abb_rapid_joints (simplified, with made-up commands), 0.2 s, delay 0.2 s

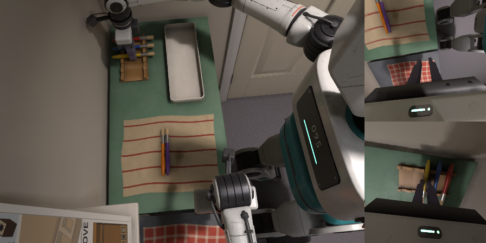R joints 83 50 -80 55 83 -91 6, 564 -463 811, 0 -1 -100, -2 -100 1, 11. L joints 99 34 -87 122 100 -93 -4, 346 99 892, 1 0 -100, -100 4 -1, 24. Torso joints 264. Base. Camera 423 176 1674, -1 -39 -92, -99 10 -3
T_ROB_R: MoveAbsJ [83.0,50.0,-80.1,55.2,83.2,-91.0,6.1], v10, fine, tool0;
T_ROB_R: g_MoveTo 11.2;
T_ROB_L: MoveAbsJ [99.1,33.9,-87.1,121.6,100.3,-92.7,-4.2], v10, fine, tool0;
T_ROB_L: g_MoveTo 23.8;
Set_torso [264.3];
Set_base [0.0,0.0,0.0];

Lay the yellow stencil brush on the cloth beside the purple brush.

T_ROB_R: MoveAbsJ [86.0,52.2,-80.5,62.2,83.0,-93.0,5.2], v150, fine, tool0;
T_ROB_R: g_MoveTo 8.4;
T_ROB_L: MoveAbsJ [98.8,34.0,-87.4,121.8,99.9,-92.5,-4.1], v10, fine, tool0;
Set_torso [267.3];
Set_base [-0.2,0.0,0.0];
